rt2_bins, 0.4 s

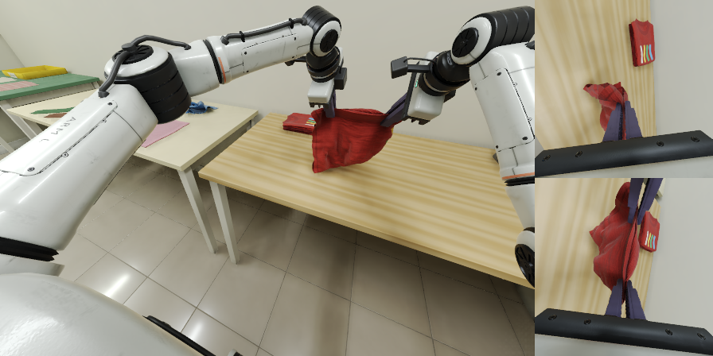R 740 -72 244, 65 19 -73, 75 1 67, 8. L 741 84 244, 64 -15 -75, 76 -2 65, 7. Base. Head 24 40. Camera 148 35 448, 70 31 -64, 41 -91 0

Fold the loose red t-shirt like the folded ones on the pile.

0 130 133 121 127 117 129 242 130 132 121 128 116 130 255 128 128 128 128 128
